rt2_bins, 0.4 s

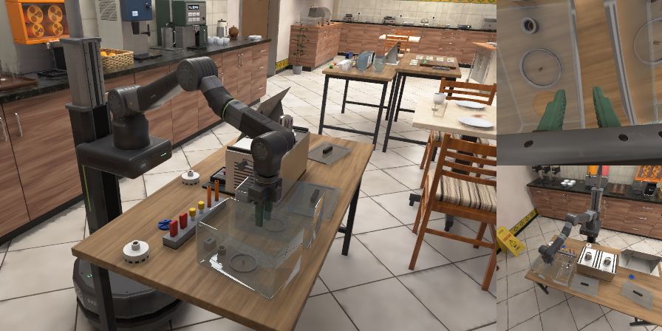R 759 -245 122, 0 0 -100, 16 99 0, 34. Base. Camera 1094 -1104 714, -38 83 -42, 90 43 4

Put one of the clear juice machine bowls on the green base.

0 128 128 127 128 128 128 255 128 128 128
